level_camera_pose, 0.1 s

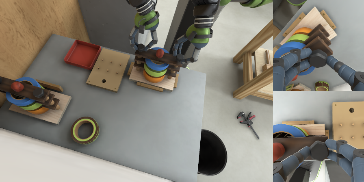R 51 509 446, -9 96 -25, -98 -4 22, 25, tips 0 -21 145, 12 21 146, -12 21 146. L 215 507 399, -25 96 -9, 47 4 -88, 26, tips 0 22 144, 12 -20 146, -12 -21 146. Base. Camera 1521, 5 91 42, 100 -6 0
R513627362491596475402496522025t500500500i500500500m500500500 L554627350475596491547504412026t500500500i500500500m500500500 B500500500

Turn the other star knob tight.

R513627361478596483429496571010t500515494i500489497m500489497 L554627350473596506492504400011t500486496i500512497m500512497
